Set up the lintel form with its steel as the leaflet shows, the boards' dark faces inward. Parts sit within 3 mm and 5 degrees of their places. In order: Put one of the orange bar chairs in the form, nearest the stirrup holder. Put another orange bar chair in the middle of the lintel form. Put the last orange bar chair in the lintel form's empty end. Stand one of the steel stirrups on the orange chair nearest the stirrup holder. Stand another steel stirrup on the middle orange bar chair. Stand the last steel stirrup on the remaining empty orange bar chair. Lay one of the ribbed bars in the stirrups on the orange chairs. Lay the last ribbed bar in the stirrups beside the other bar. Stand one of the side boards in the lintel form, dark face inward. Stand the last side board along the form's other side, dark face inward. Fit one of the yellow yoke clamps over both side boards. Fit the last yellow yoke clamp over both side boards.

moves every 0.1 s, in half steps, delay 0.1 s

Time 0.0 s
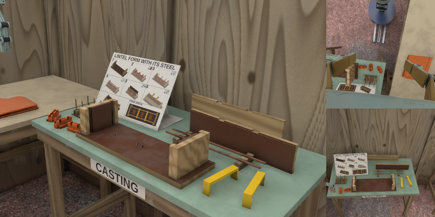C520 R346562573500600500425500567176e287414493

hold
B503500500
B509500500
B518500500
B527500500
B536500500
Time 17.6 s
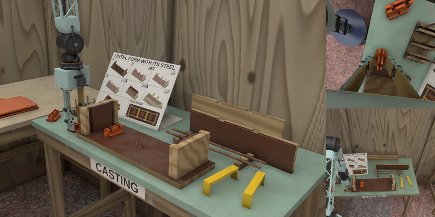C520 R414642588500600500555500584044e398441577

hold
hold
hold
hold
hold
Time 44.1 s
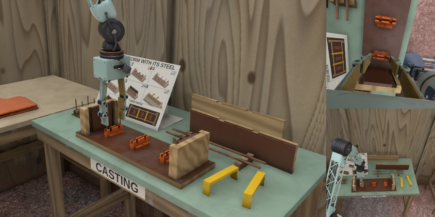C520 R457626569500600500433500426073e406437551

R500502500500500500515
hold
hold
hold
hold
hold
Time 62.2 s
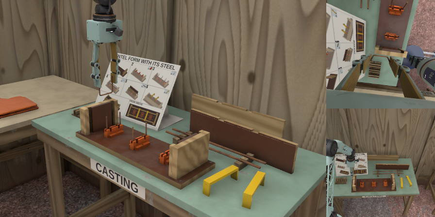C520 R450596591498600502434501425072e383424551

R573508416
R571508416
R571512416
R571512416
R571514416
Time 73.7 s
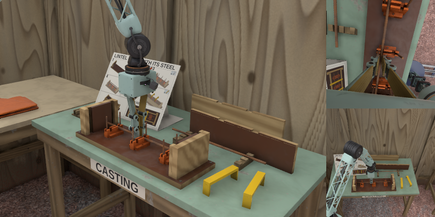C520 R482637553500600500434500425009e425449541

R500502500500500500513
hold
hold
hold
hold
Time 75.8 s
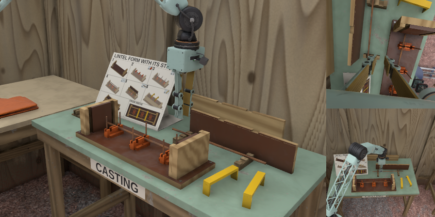C520 R530615554498600500434498425030e439463538

R588552501
R573558501
R555558499
R532548500
R515536499501500496500
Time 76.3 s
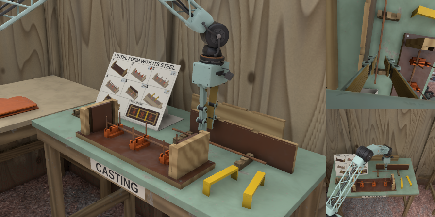C520 R549629554498600499434498425030e452482539

R506522500
R503514499
hold
R500502500
hold
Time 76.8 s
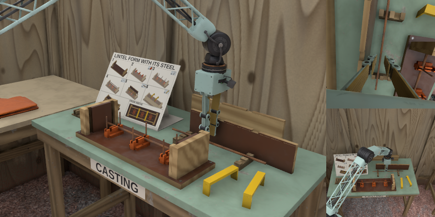C520 R550633554499600500434500425030e454483539

hold
R500518500
R500536500
R500544500
R500534500
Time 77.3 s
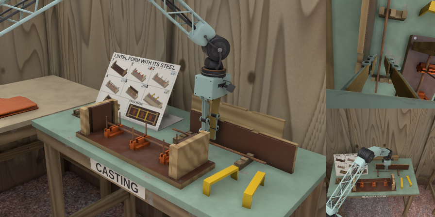C520 R550640554499600500434499425030e456487540

R500516500
R500504500
hold
R500500500501500498470
hold
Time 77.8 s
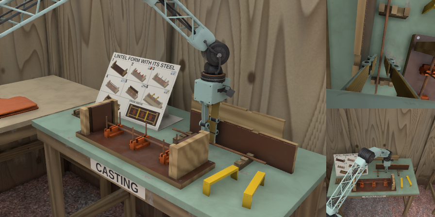C520 R550642554500600500434500425030e456488540

hold
hold
hold
hold
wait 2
R500480500
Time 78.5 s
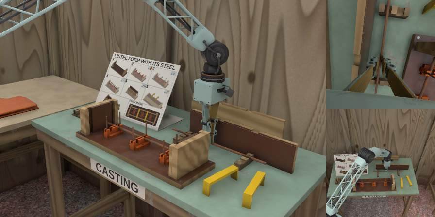C520 R550642554500600500434500425009e456487539

R500456500
R500424500
R500408500
R490400499
R475404498
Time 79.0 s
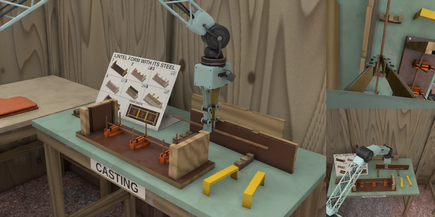C520 R549622554501600501434501425009e449476538

R449424496
R425446493
R407470489
R397484488499500504500
R392492488
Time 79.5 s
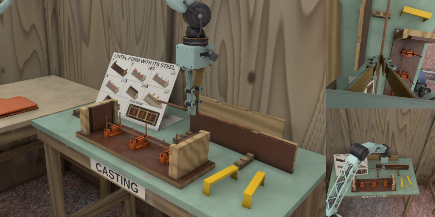C520 R528609552503600501434502425009e432455536

R392492488
R393492487
R393494487
R392494488
R394494489
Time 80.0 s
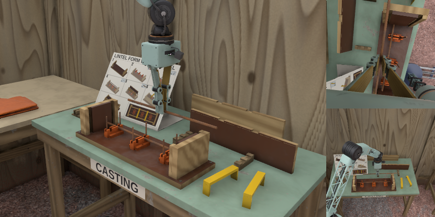C520 R498608548503600501434502425009e414440534

R399502488
R407518489
R427546491
R451568495
R477578499
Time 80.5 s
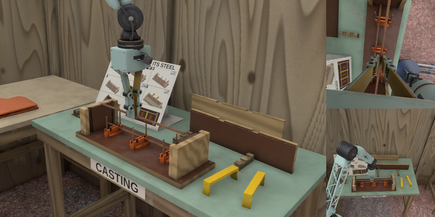C520 R476617546501600500434501425009e409435534

R492572499
R498554499
R500534500
R500516500
R500510500
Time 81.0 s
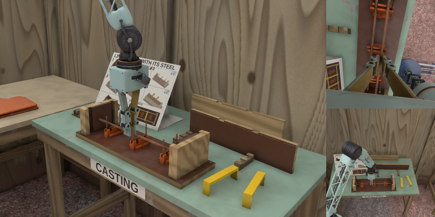C520 R475630546500600500434500425009e418443535

hold
hold
hold
R498504499498500499500
R498512499
R500516500
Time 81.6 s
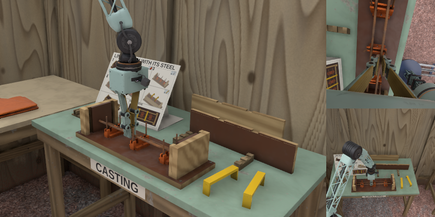C520 R475632546500600500434500425009e420444536

R500518500
R500516500
R500514500
R500506500
hold
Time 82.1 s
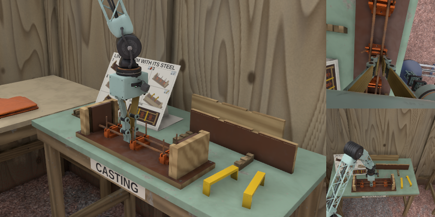C520 R475637546500600500434500425009e422447537

R500500500
hold
R500500500500500500513
hold
hold
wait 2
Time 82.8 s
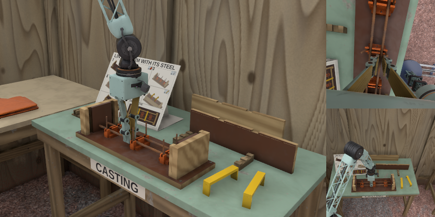C520 R475637546500600500434500425019e423447537

hold
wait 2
R500480500
R500456500500500500520
R506428500
R518412502
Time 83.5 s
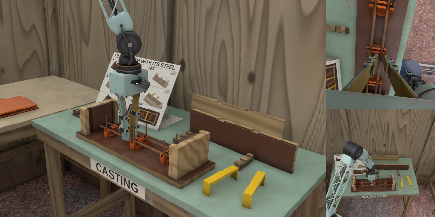C520 R475632546500600500434500425022e419444536

R535408501499502502500
R556416501
R582434501
R596452502500502500500
R606474503
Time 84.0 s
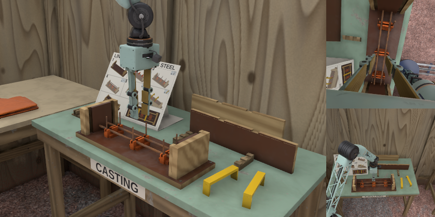C520 R490607546500600499433500426042e412437533

R610488504
R611496502501502498500
R611500502
R613500503
R615500503499502496500
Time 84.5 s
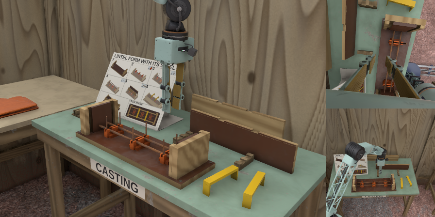C520 R520604547498600500432498427042e428452534

R613500503
R612500505
R611500502502502494500
R611502502
R613508503
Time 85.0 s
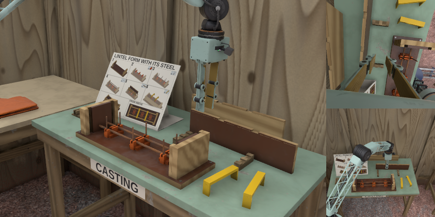C520 R550603548498600499431498428042e447472535

R610516504499502496500
R598528502
R580540500
R551540499
R525536500502502494500
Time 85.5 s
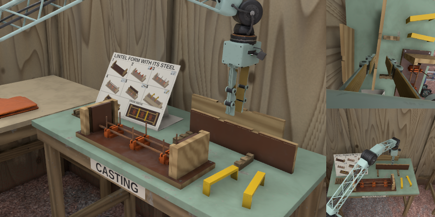C520 R575609549498600499430498428042e463499536

R508524501
R504516499
hold
hold
hold
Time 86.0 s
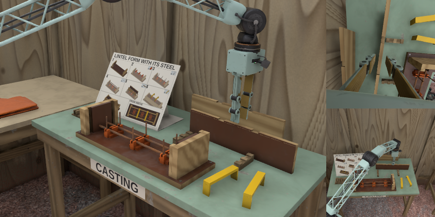C520 R577613549500600500430500429042e463500535

hold
R500522500
R500542500
R500548500
R500536500
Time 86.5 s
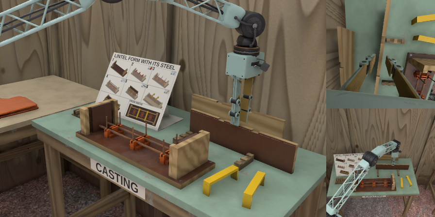C520 R577619549500600500430500429042e464503536

R500518500
hold
R500498500
R500500500500500500465
hold
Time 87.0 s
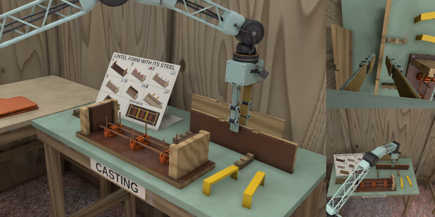C520 R577623549500600500430500429042e465504536

hold
hold
hold
hold
hold
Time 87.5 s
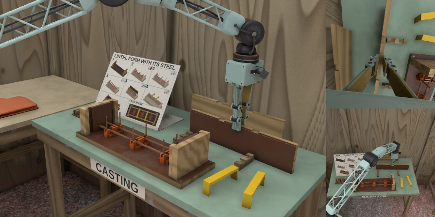C520 R577623549500600500430500429014e465504536

hold
R499478502
R493454502
R474428502500498500500
R455416502
R431414505500498500500
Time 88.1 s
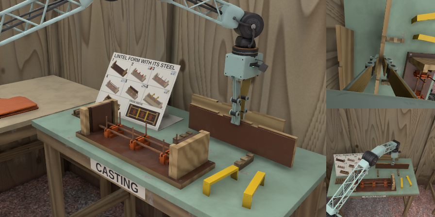C520 R573613549500600500430500428014e459491535

R416424507
R408436506
R403444507500498506500
R399450507
R396456509
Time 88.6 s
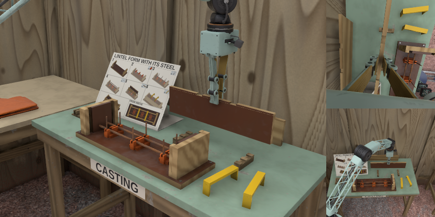C520 R549595551502600500431502427014e437461535

R396458509
R398460509498498506500
R396464509
R393468507500498506500
R393472507
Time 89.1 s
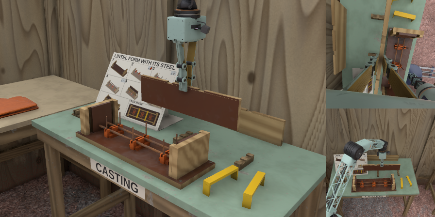C520 R520585553503600499432501427014e415440535

R396480509500498506500
R409496509
R427512506500498506500
R457522503
R483524501
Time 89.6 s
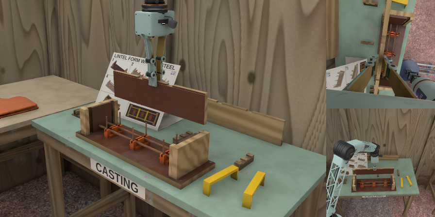C520 R495585555502600500433501425014e400430535

R497518501
R500510500
hold
hold
hold
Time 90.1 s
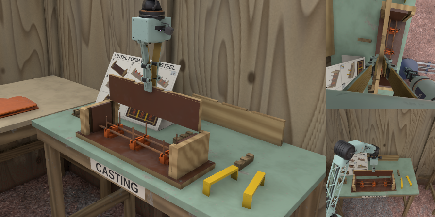C520 R494588555500600500433500425014e403432536

hold
R502502501
R502506501
R500506500
R498504499
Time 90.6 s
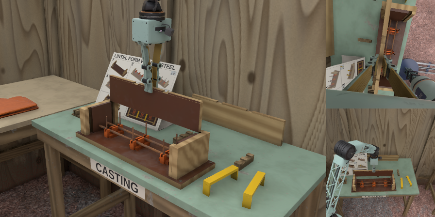C520 R494590555500600500433500425014e404432536

R500506500
R500508500
R500504500
hold
hold
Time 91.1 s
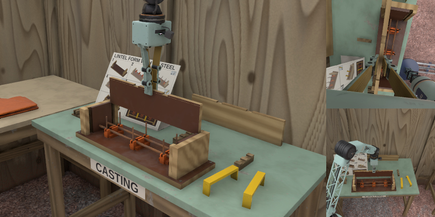C520 R494592555500600500433500425014e404433536

hold
R500512500
R500530500
R500548500
R498554499
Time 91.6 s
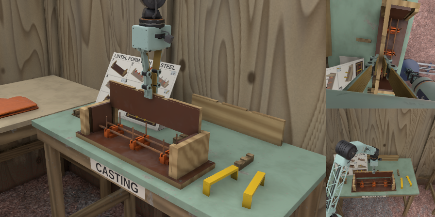C520 R494598555500600500433500425014e408435537

R500558500
R500558500
R500552500
R498544499
R498530499501500498500
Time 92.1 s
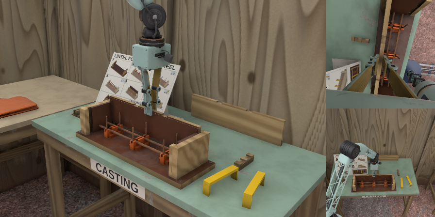C520 R494614555500600500433500425014e417442539

R498518499
R500510500
R502506501
R500500500
hold
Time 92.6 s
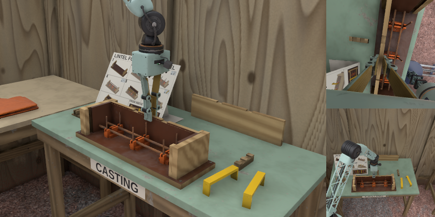C520 R494618555500600500434500425014e418444539

hold
R500502500500500500513
hold
hold
hold
